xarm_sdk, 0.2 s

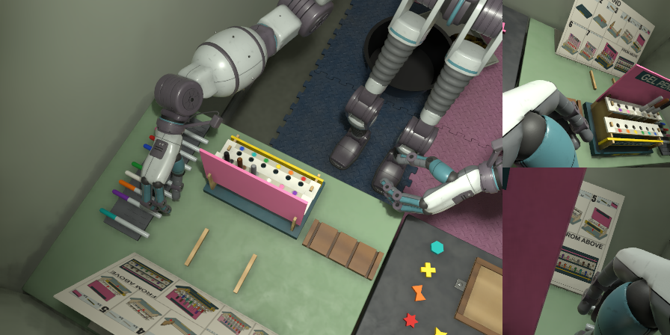R 753 -321 59, 33 27 -91, 94 2 34, 23, tips 22 36 153, 30 79 155, 6 79 155. L 442 86 163, -12 -88 -47, -95 -3 31, 40, tips 21 -28 153, 30 -88 155, 6 -88 154. Camera 927 46 1147, -30 -22 -93, -57 82 -1
right.set_servo_cartesian([752.9, -320.8, 58.7, 159.2, -14.2, 96.3])
right.set_gripper_position(163)
right.move_thumb(21.7, 36.2, 152.9)
right.move_index(30.3, 79.3, 154.9)
right.move_middle(5.8, 79.4, 154.5)
left.set_servo_cartesian([441.5, 86.4, 163.3, 146.1, -55.8, -59.0])
left.set_gripper_position(286)
left.move_thumb(21.5, -27.8, 153.1)
left.move_index(30.0, -88.2, 154.8)
left.move_middle(5.7, -88.2, 154.5)

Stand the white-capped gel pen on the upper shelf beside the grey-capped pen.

right.set_servo_cartesian([751.9, -318.5, 47.4, 159.3, -14.1, 96.3])
right.set_gripper_position(162)
right.move_thumb(21.8, 35.8, 153.2)
right.move_middle(5.8, 79.7, 154.1)
left.set_servo_cartesian([441.5, 86.3, 163.2, 146.1, -55.8, -59.1])
left.set_gripper_position(287)
left.move_thumb(21.1, -27.1, 153.1)
left.move_index(29.9, -87.7, 154.8)
left.move_middle(5.7, -87.8, 154.4)
